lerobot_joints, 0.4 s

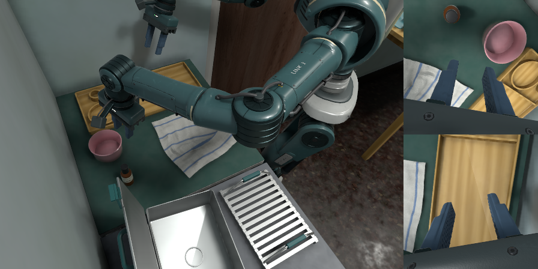R joints 61 -18 -40 47 38 -83 -27, 567 151 994, 14 39 -91, 94 -35 0, 44. L joints 81 75 -88 83 -92 75 -96, 474 493 993, 13 -1 -99, 96 -27 13, 32. Torso joints 479. Base. Camera 139 865 1617, 18 -57 -80, -92 -38 6
{"right_j1.pos": 61.1, "right_j2.pos": -17.9, "right_j3.pos": -39.5, "right_j4.pos": 47.0, "right_j5.pos": 38.2, "right_j6.pos": -82.5, "right_j7.pos": -26.5, "right_grip.pos": 40, "left_j1.pos": 80.6, "left_j2.pos": 74.6, "left_j3.pos": -87.8, "left_j4.pos": 83.5, "left_j5.pos": -92.1, "left_j6.pos": 75.5, "left_j7.pos": -96.4, "left_grip.pos": 30, "t1.pos": 478.7, "forward.pos": 0.0, "left.pos": 0.0, "turn_left.pos": 0.0}

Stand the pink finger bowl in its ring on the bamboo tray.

{"right_j1.pos": 61.0, "right_j2.pos": -17.9, "right_j3.pos": -39.6, "right_j4.pos": 47.3, "right_j5.pos": 38.1, "right_j6.pos": -82.7, "right_j7.pos": -26.4, "right_grip.pos": 40, "left_j1.pos": 80.6, "left_j2.pos": 74.8, "left_j3.pos": -87.8, "left_j4.pos": 83.8, "left_j5.pos": -92.2, "left_j6.pos": 75.3, "left_j7.pos": -96.4, "left_grip.pos": 30, "t1.pos": 478.7, "forward.pos": 3.9, "left.pos": 14.0, "turn_left.pos": -4.2}
